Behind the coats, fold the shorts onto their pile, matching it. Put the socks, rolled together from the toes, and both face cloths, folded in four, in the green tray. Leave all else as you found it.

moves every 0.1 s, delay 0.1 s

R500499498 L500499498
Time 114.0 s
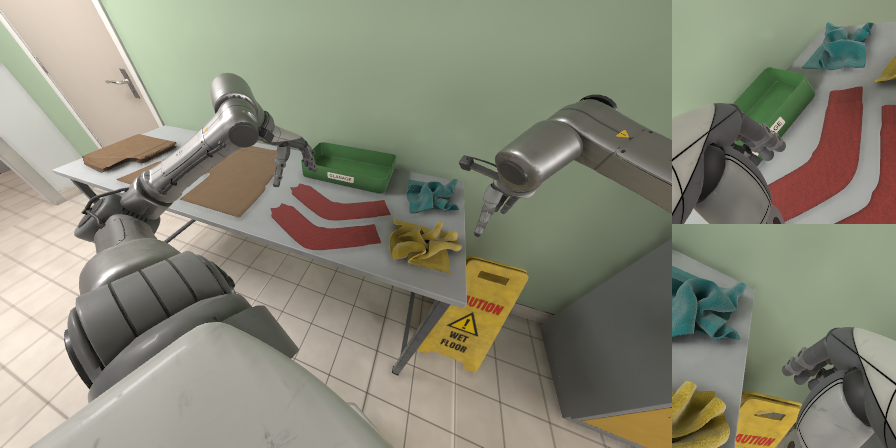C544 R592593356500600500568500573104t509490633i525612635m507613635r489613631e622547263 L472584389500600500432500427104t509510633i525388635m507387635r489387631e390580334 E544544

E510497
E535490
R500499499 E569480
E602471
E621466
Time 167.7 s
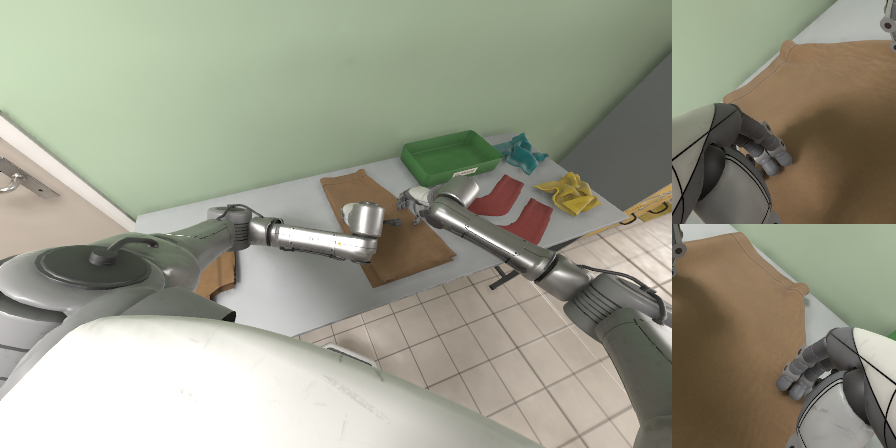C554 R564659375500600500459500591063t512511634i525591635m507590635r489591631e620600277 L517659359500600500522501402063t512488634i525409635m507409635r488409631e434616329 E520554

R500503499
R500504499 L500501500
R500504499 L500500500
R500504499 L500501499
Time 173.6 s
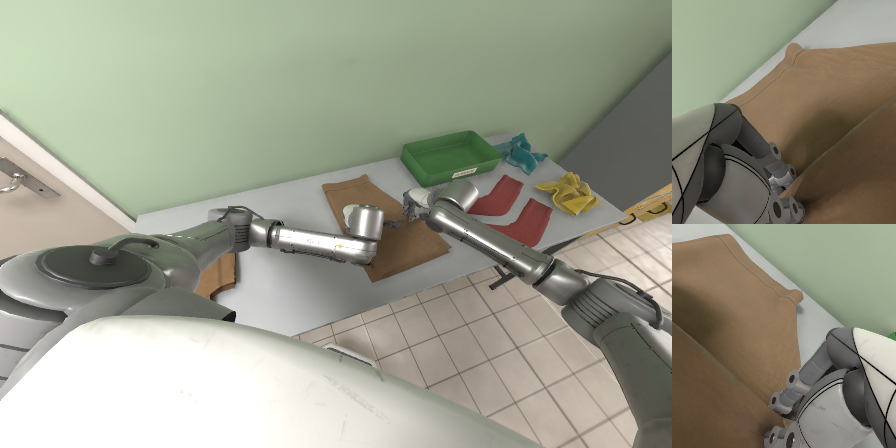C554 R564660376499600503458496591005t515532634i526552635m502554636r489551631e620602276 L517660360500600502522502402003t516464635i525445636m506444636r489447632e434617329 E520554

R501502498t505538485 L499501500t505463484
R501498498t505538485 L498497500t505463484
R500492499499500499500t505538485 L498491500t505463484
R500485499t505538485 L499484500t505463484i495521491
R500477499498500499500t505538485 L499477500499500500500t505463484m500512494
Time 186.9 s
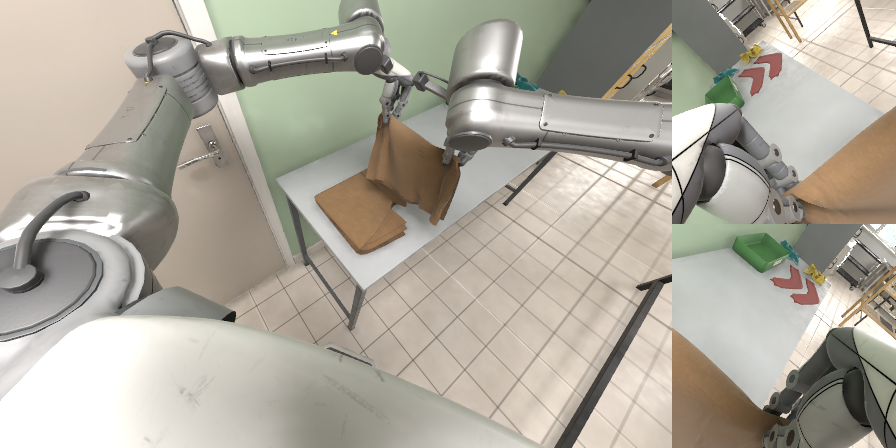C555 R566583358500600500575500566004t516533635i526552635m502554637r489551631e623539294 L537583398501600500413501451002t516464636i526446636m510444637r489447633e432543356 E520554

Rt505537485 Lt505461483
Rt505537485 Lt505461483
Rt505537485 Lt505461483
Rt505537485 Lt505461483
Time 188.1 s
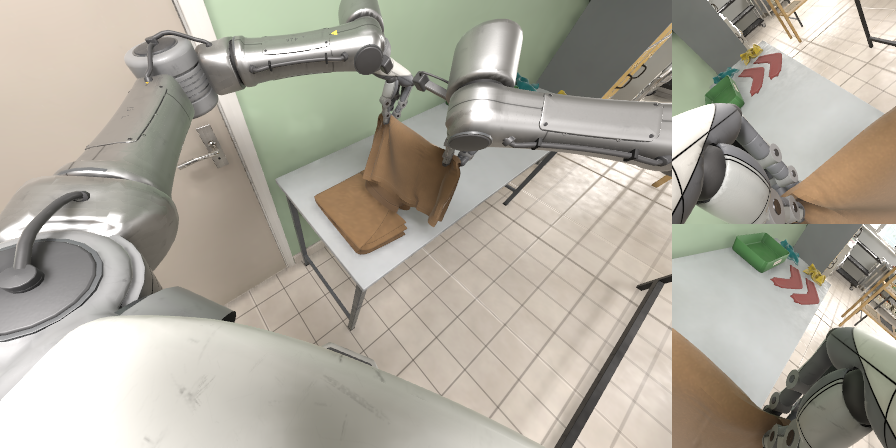C555 R566583358500600500575500566004t516533635i526552635m502554637r489551631e623539294 L537583398501600500413500451002t516464636i526446636m510444637r489447633e432543356 E520554

Rt505537485 Lt505461483
Rt505537485 Lt505461483
Rt505537485 Lt505461483
Rt505537485 Lt505461483
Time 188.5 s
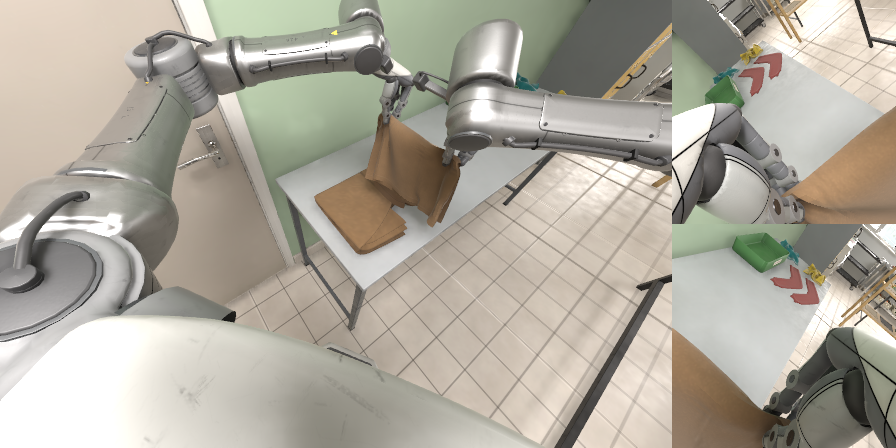C555 R566583358500600500575500566004t516533635i526552635m502554637r489551631e623539294 L537583398501600500413500451002t516464636i526446636m510444637r489447633e432543356 E520554

Rt505537485 Lt505461483
Rt505537485 Lt505461483
Rt505537485 Lt505461483
Rt505537485 Lt505461483
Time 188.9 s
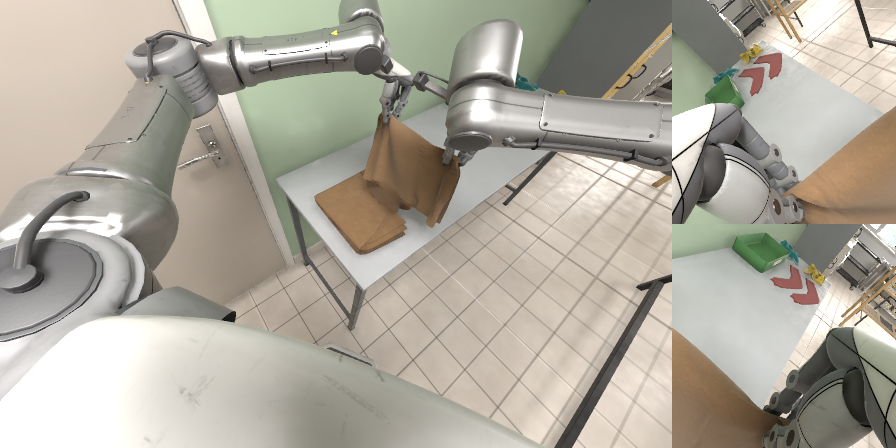C555 R566583358500600500575500566004t516533635i526552635m502554637r489551631e623539294 L537583398501600500413500451002t516464636i526446636m510444637r489447633e432543356 E520554

Rt505537485 Lt505461483
Rt505537485 Lt505461483
Rt505537485 Lt505461483
Rt505537485 Lt505461483
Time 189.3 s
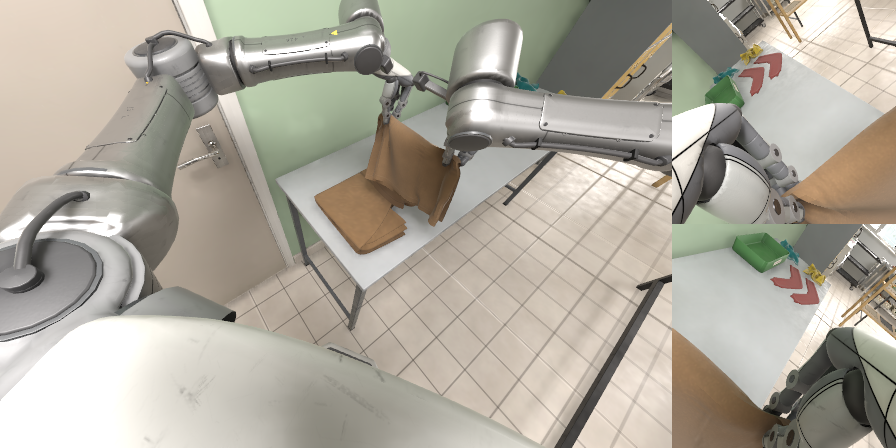C555 R566583358500600500575500566004t516533635i526552635m502554637r489551631e623539294 L537583398501600500413500451002t516464636i526446636m510444637r489447633e432543356 E520554

Rt505537485 Lt505461483
Rt505537485 Lt505461483
Rt505537485 Lt505461483
Rt505537485 Lt505461483
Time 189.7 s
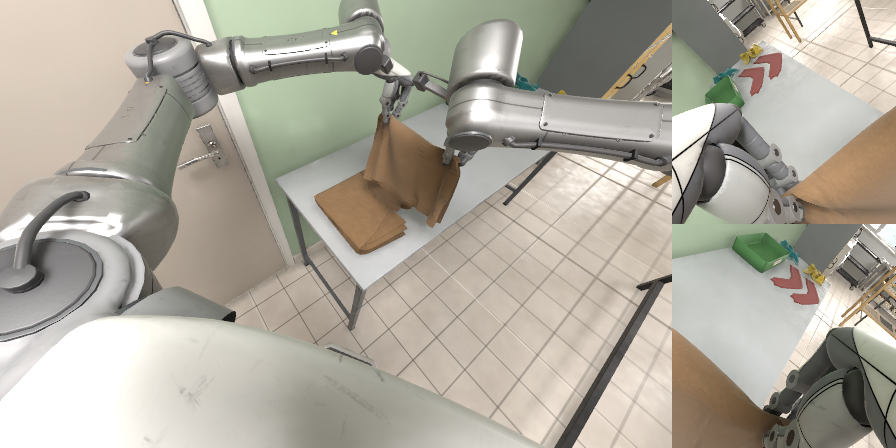C555 R566583358500600500575500566004t516533635i526552635m502554637r489551631e623539294 L537583398501600500413500451002t516464636i526446636m510444637r489447633e432543356 E520554

Rt505537485 Lt505461483
Rt505537485 Lt505461483
Rt505537485 Lt505461483
Rt505537485 Lt505461483
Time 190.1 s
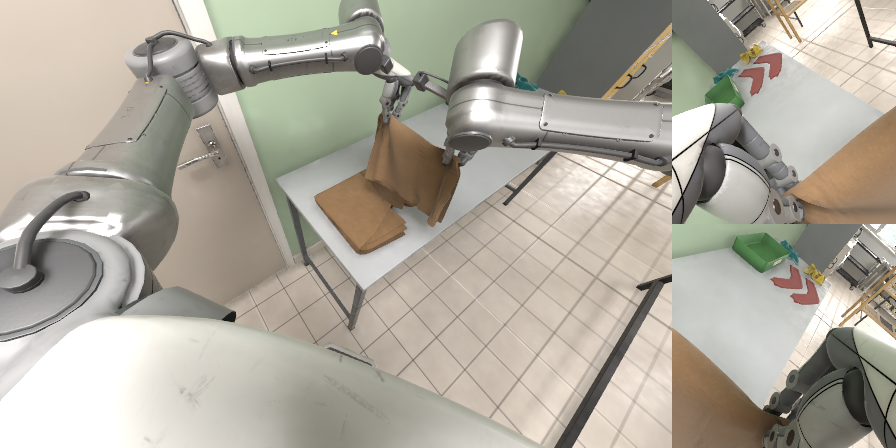C555 R566583358500600500575500566004t516533635i526552635m502554637r489551631e623539294 L537583398501600500413500451002t516464636i526446636m510444637r489447633e432543356 E520554

Rt505537485 Lt505461483
Rt505537485 Lt505461483
Rt505537485 Lt505461483
Rt505537485 Lt505461483
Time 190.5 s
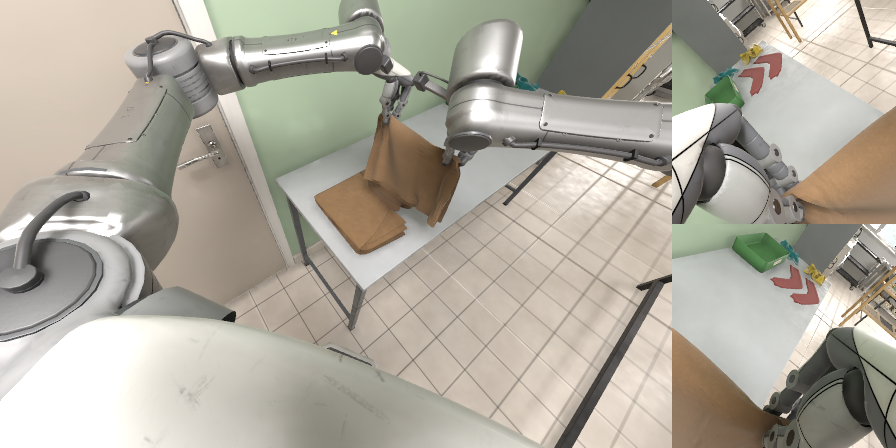C555 R566583358500600500575500566004t516533635i526552635m502554637r489551631e623539294 L537583398501600500413500451002t516464636i526446636m510444637r489447633e432543356 E520554

R501499500t505537485 L501499500t505461483
R502499503501500499500t505537485e498495501 L502499503501500499500t505461483
R504499507502500498500t505537485e497488501 L504499507501500498500t505461483
R506498510502500498500t505537485e497483500 L505499510502500497500t505461483
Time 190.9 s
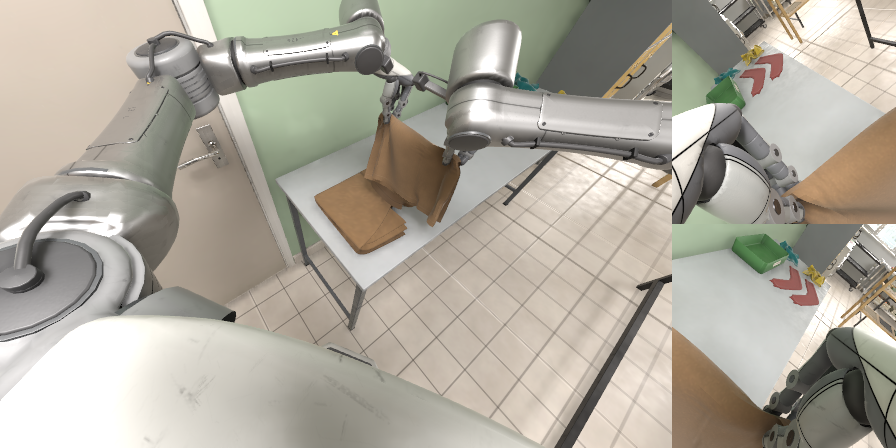C555 R567583360501600501575498566004t516533635i526552635m502554637r489551631e623536294 L538583400502600501413502451002t516464636i526446636m510444637r489447633e432544356 E520554

R508498514503500497500t505537485e496480500 L507499514502500497500t505461483
R510499518504500496500t505537485e495487502 L509499518503500496500t505461483
R511499520504500496500t505537485e494494504 L510498521503500495500t505461483
R511500520504500496500t505537485 L510499521503499495500t505461483
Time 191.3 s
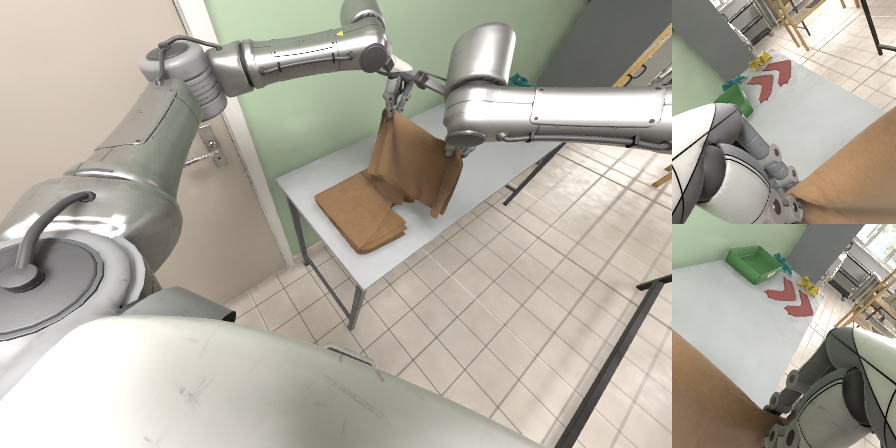C555 R571583367506600505574492566004t516533635i526552635m502554637r489551631e621530294 L542583408507600504413508451002t516463636i526446636m510444637r489447633e436546357 E520554

R511500521504500495500t505537485 L510500521503499495500t505461483
R511499521505500495500t505537485 L510499521504500495500t505461483
R511499520505500495500t505537485 L510499521504500494500t505461483
R511500520505500495500t505537485 L510499521504500494500t505461483
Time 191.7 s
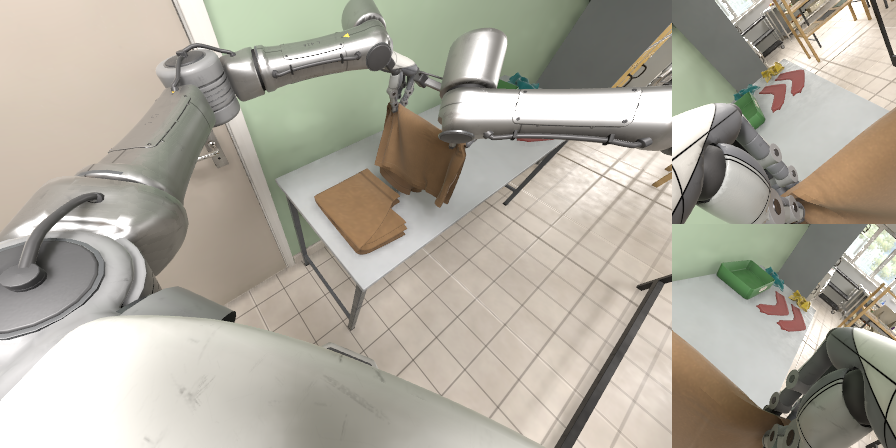C555 R576583377513599511574483566004t516533635i526552635m502554637r489551631e619531296 L546583417514599508414516451002t516463636i526446636m510444637r489447633e441549357 E520554

R511502520505500495500t505537485 L510502520504500494500t505461483
R511504520505500495500t505537485 L510503520504499494500t505461483
R510506520505500496500t505537485 L510505520504499494500t505461483
R510508519505500496500t505537485e494508506 L510507519504500494500t505461483
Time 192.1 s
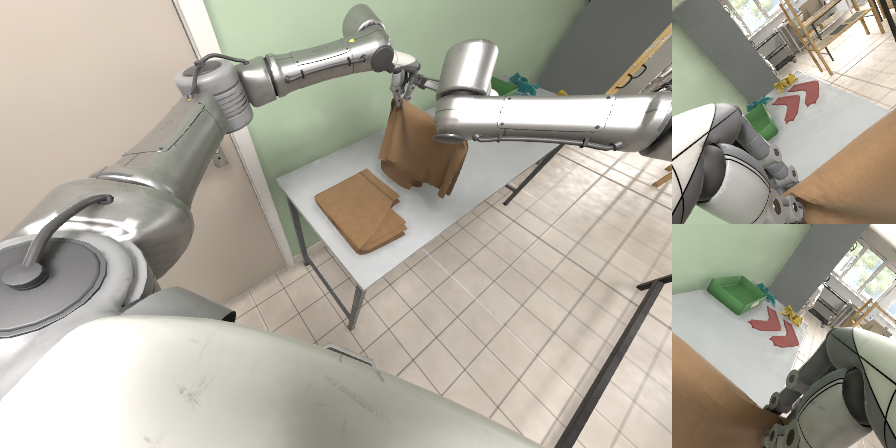C555 R580585386519597517572475564004t516533635i526552635m502555637r489551631e617534298 L551585427522597512416526451002t516463636i526446636m510444637r489447633e447552358 E520554

R509509517504500496500t505537485 L508509517504500495500t505461483
R508508514504500496500t505537485 L507508513503500496500t505461483
R505507510504500497500t505537485 L505506510503500497500t505461483
R504505507503500497500t505537485 L504504507502500497500t505461483
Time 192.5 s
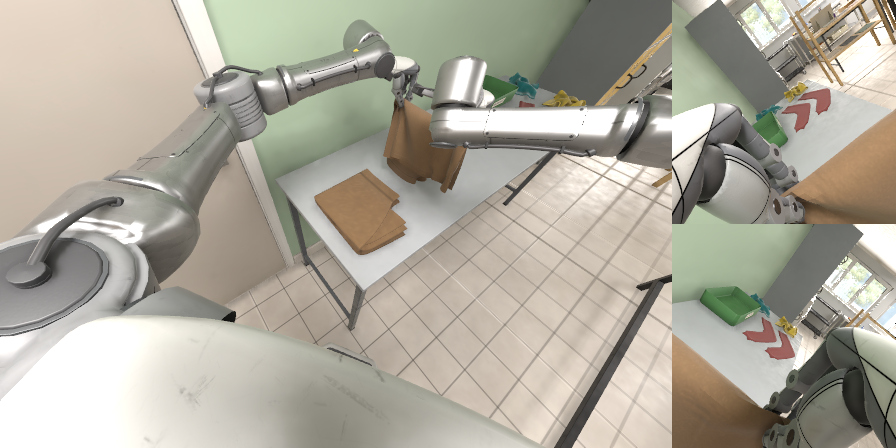C555 R584589393524595521571468563004t516534635i527552635m502555637r489551631e615537300 L554589434528595516418532453002t516463636i526446636m510444637r489447633e452556357 E520554

R501504503t505537485 L501502503t505461483
R498504498t505537485 L498502498501500499500t505461483
R494505494501500500500t505537485 L494504494t505461483
R491507492t505537485 L491507491501500499500t505461483
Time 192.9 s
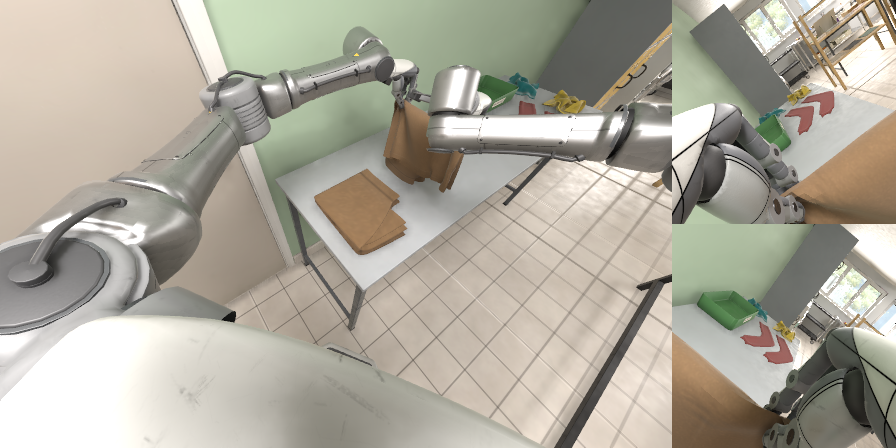C555 R584591394526594523570466563004t516534635i527553635m502555637r489551631e614538301 L554591435530594517418534453002t516463636i526446636m510444637r489447633e452557357 E520554

R487510490501500499500t505537485 L487510489t505461483
R485513489t505537485 L485513488t505461483
R484515488501500499500t505537485e493509505 L484515487500500499500t505461483e480511497
R485515487501500499500t505537485e493508505 L484515487501500498500t505461483e479511497
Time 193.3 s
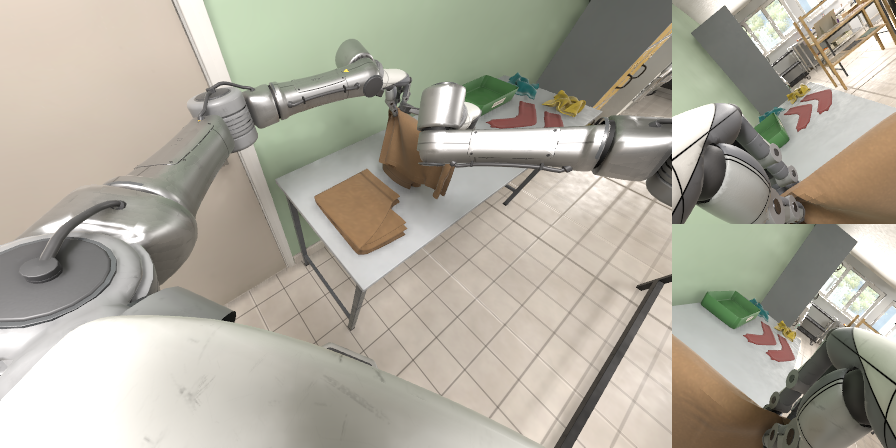C555 R579596390526594524570465562004t516534635i527553635m502555637r489551631e613541302 L549596431530594518419535453002t516463636i526446636m510444637r489447633e445562356 E520554

R484515486501500499500t505537485 L483515486t505461483
R484515486501500499500t505537485 L483515486t505461483
R484515487t505537485 L484515487500500499500t505461483
R484515488501500498500t505537485 L484515487501500498500t505461483
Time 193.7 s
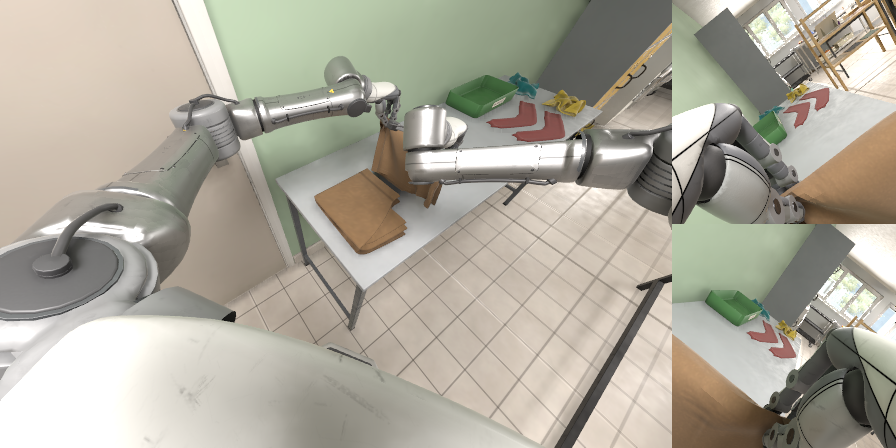C555 R573602385528593525569462562004t516534635i527553635m502555637r489551631e611545303 L543602426532593519420537454002t516463636i526446636m510444637r489447633e435566355 E520554

R484516487t505537485 L484516487t505461483
R484516487t505537485 L484515487501501498500t505461483
R484515487501500499500t505537485e489511506 L485515487t505461483
R485515487501500498500t505537485 L484516486501500499500t505461483
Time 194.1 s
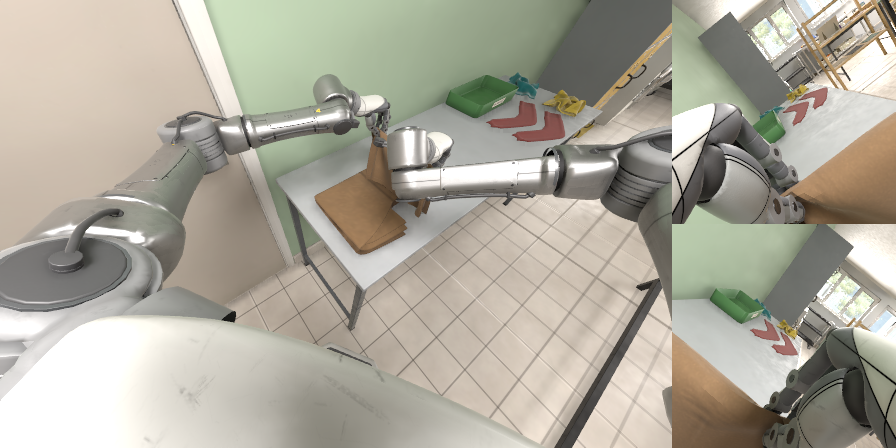C555 R565610380529592527568460561004t516534635i527553635m502555637r489551631e607551306 L536609421535592520421540454002t516463636i526446636m510444637r489447633e424574351 E520554

R485514487501500498500t505537485 L485514487501500499500t505461483
R487512489t505537485 L488512489t505461483
R490509491t505537485 L491509491500500499500t505461483
R494506494501500500500t505537485 L493507493500500499500t505461483
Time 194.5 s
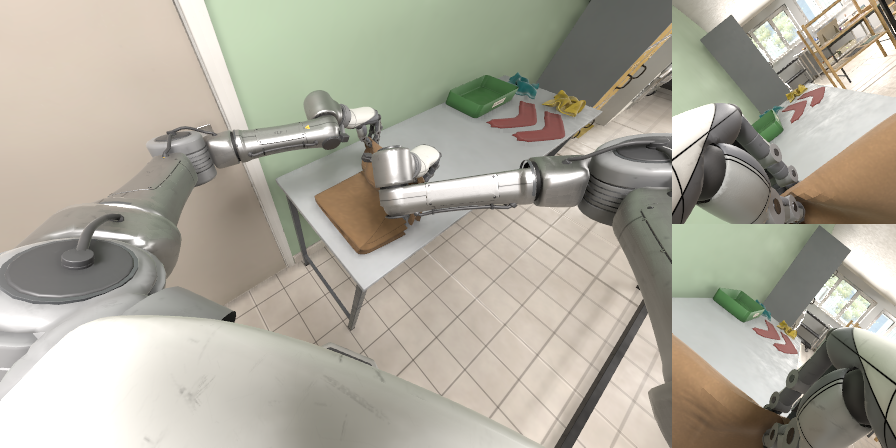C555 R560615376531591528567459561004t516534635i527553635m502555637r489551631e603555308 L530615417536591521421542454002t516463636i526446636m510444637r489447633e418579347 E520554

R497504495t505537485 L496504495t505461483
Rt505537485 Lt505461483
Rt505537485 Lt505461483
Rt505537485 Lt505461483
R500499499t505537485 Lt505461483
Rt505537485 Lt505461483
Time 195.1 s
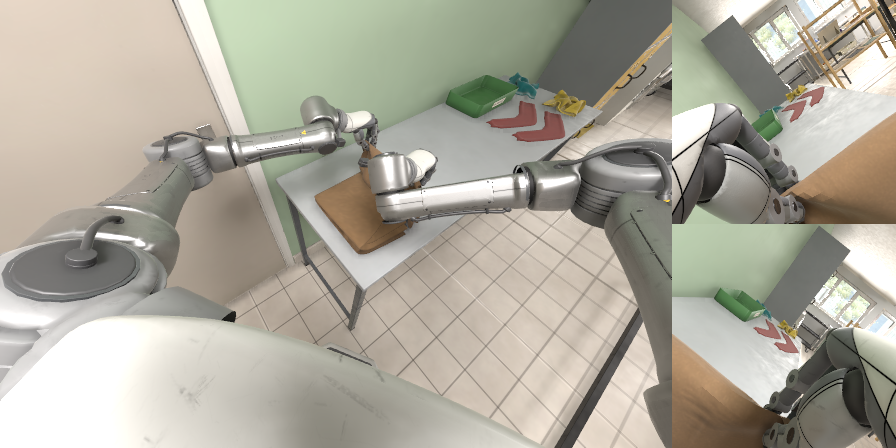C555 R559616376531591528567458561004t516534635i527553635m502555637r489551631e602557308 L529616416536591521421542455002t516463636i526446636m510444637r489447633e417580346 E520554

Rt505537485 Lt505461483
Rt505537485 Lt505461483
Rt505537485 L501498497t505461483
Rt505537485 Lt505461483
Rt505537485 Lt505461483
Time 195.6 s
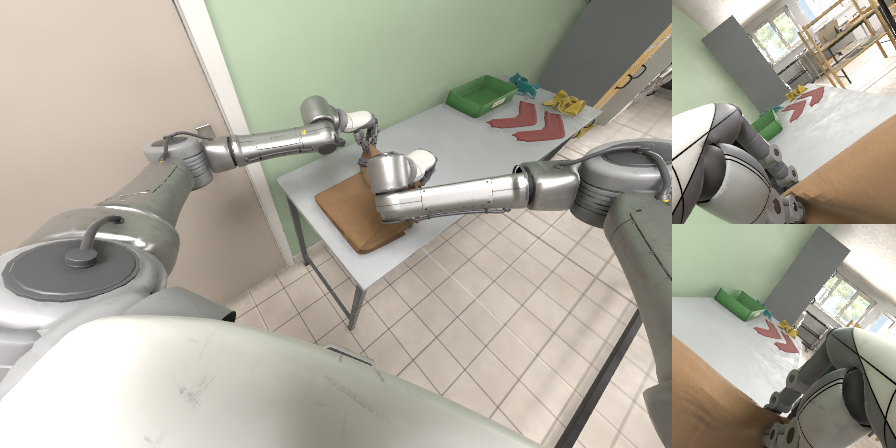C555 R558616376531591528567458561004t516534635i527553635m502555637r489551631e602557308 L529616416536591521421542455002t516463636i526446636m510444637r489447633e417580346 E520554

Rt505537484 Lt505461483
Rt505537484 Lt505461483
Rt505537485 Lt505461483
Rt505537485 Lt505461483
Rt505537485 L500499498t505461483
R498500496501501499500t505537485 L498500497t505461483
R495501494t505537484 L495502495501500499500t505461483
R491504492501500499500t505537484 L491504492t505461483
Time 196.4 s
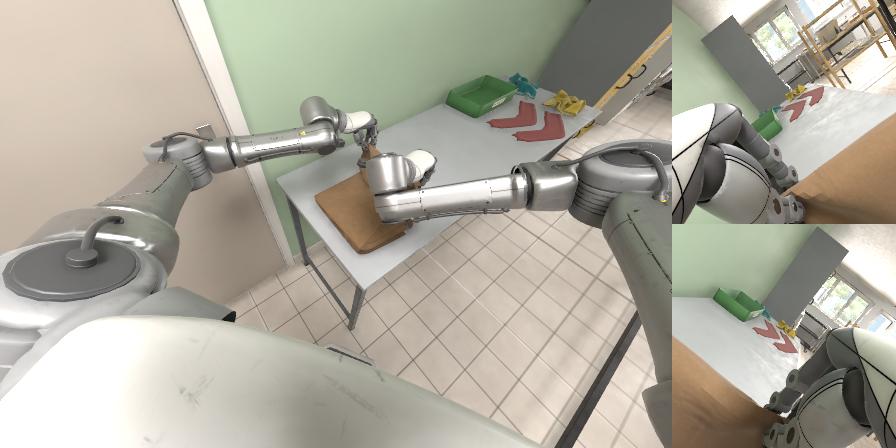C555 R557617375532590529567457560004t516534635i527553635m502555637r489551631e601558308 L528617415537591521422542455002t516463636i526446636m510444637r489447633e415581345 E520554

R488505490t505537485e490505504 L488505489501500499500t505461483
R485508487501500498500t505537485e487506505 L485507487501500498500t505461483
R483509485t505537485 L482510486t505461483
R481512484501500498500t505537485 L481512485501500498500t505461483m496514493
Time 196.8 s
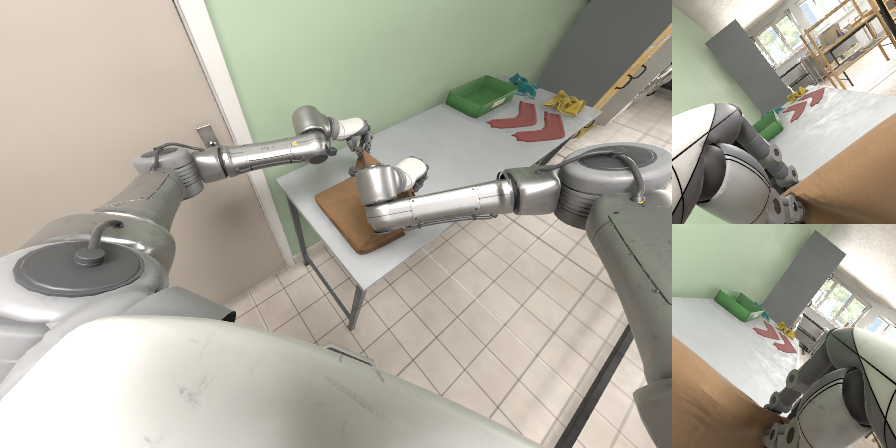C555 R552620370534589530566455560004t516534635i527553635m502555637r489551631e597561310 L522620411539590522423545455002t516463636i526446636m510444637r489447633e409585341 E520554

R481512485502500498500t505537484e483511505 L482512485502500498500t505461483
R482514485t505537484e479500508 L482514485t505461483
R483514486501500499500t505537485e476491510 L483514486501501499500t505461482
R483514486501500498500t505537485e473491510 L483514486501501498500t505461482
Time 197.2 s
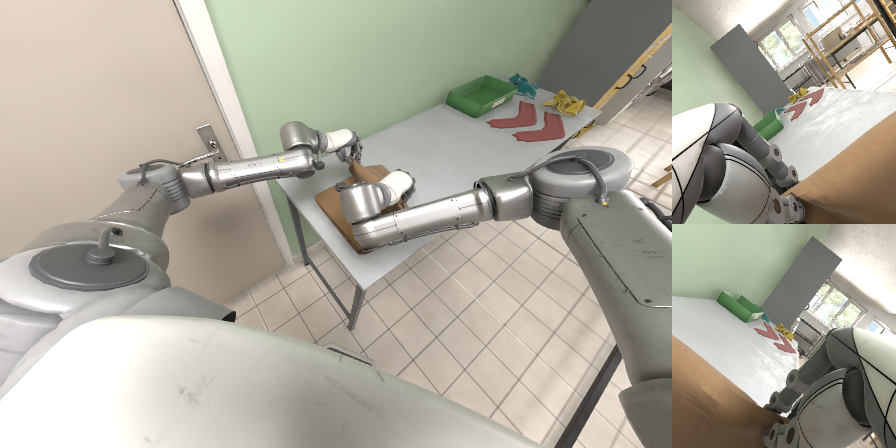C555 R544626365535588532565452559004t516534635i527553635m502555637r489551631e589562313 L515626405541588524424547456002t516463636i526446636m510444637r489447633e402590334 E520554

R483515486t505537485e472493509 L483515487501500498500t505461483
R484515486501501499500t505537484e474496507 L483515486501500498500t505461483
R484515486501501499500t505537484e474498506 L484515486t505461483
R484514486501500499500t505537485e474500505 L484515486501500499500t505461482
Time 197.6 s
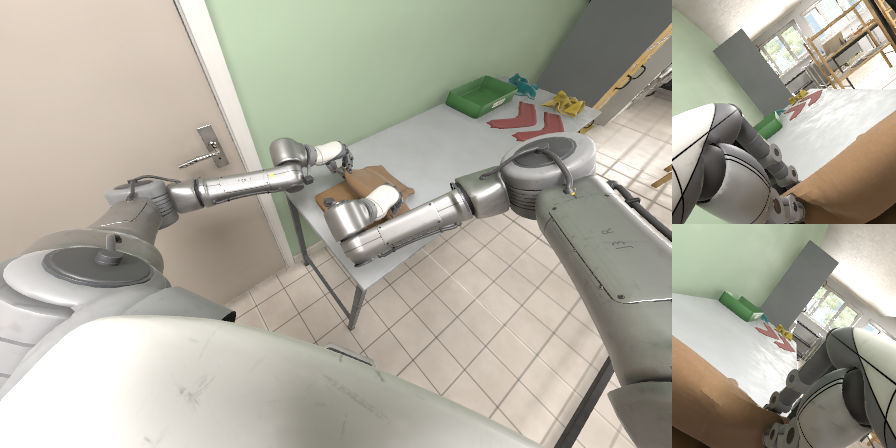C555 R538632360537587533565450558004t516534635i527553635m502555637r489551631e581560315 L509632401543587525425550457002t516463636i526446636m510444637r489447633e397594328 E520554

R483514487501500499500t505536485e472499505 L484515487501500499500t505461482
R483515486501500499500t505537484e471501504 L483515486501500498500t505461483
R483515486501500499500t505537485e473504502 L483514486t505461483
R483514486t505537485e473505501 L483515486t505461483
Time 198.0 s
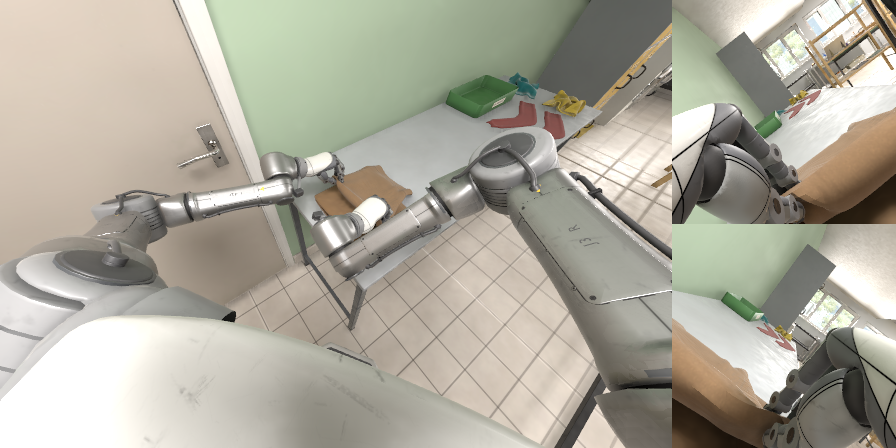C555 R530639355539585535563448557004t516534635i527553635m502555637r489551631e567560317 L501639395545586526426552457002t516463636i526446636m510444637r489447633e390599319 E520554

R484514486501500499500t505536485e474506500 L484515487500500499500t505461482
R486513488t505536484e479509499 L486514488500500499500t505461482
R488511490t505537485e481506499 L488510490t505461482
R491508492t505536485 L492508492t505461483
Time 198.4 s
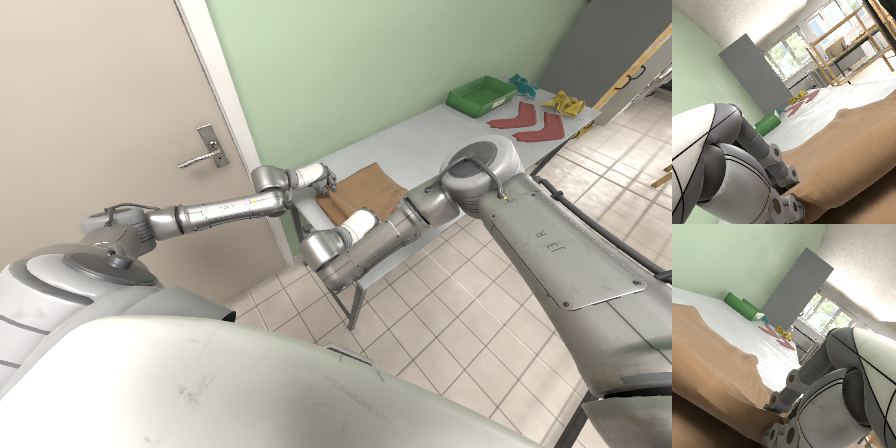C555 R525645351540585535563447557004t516534635i527553635m502555637r489551631e559563317 L495645391546585526427553457002t516463636i526446636m510444637r489447633e387601314 E520554

R494505494t505536485 L495505494501501500500t505461483
R497502496t505536485 L497502496t505461482
Rt505536485 L499500497500500500500t505461482
Rt505536485 Lt505461482
